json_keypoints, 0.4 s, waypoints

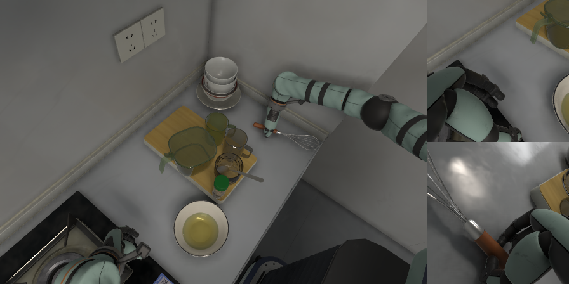R 507 -393 5, 6 -23 -97, -22 95 -24, 6, tips 14 25 90, 15 50 91, 5 38 53. L 551 202 165, -35 -35 -87, -93 21 29, 40, tips 12 -13 105, 18 -66 105, 3 -65 105. Camera 395 221 796, 26 -47 -85, -79 -60 9
{"right": {"points": [500.1, -365.3, 121.5, 510.2, -405.7, 8.2, 504.5, -381.0, 1.9], "thumb": [14.5, 25.2, 90.2], "index": [15.1, 50.1, 91.4], "middle": [5.3, 37.7, 53.0]}, "left": {"points": [592.6, 244.4, 268.9, 522.5, 208.3, 173.5, 578.5, 195.8, 156.0], "thumb": [12.4, -12.8, 104.6], "index": [18.0, -65.6, 105.3], "middle": [3.3, -65.2, 105.3]}}

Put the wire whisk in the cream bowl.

{"right": {"points": [499.7, -363.4, 131.0, 509.1, -400.9, 17.0, 504.7, -382.0, 12.2], "thumb": [14.6, 30.2, 87.8], "index": [16.2, 43.5, 88.2], "middle": [5.3, 37.8, 53.0]}, "left": {"points": [592.4, 244.5, 268.9, 522.2, 208.4, 173.6, 578.6, 195.9, 156.0], "thumb": [12.6, -13.0, 104.5], "index": [18.0, -65.9, 105.3], "middle": [3.3, -64.5, 104.8]}}
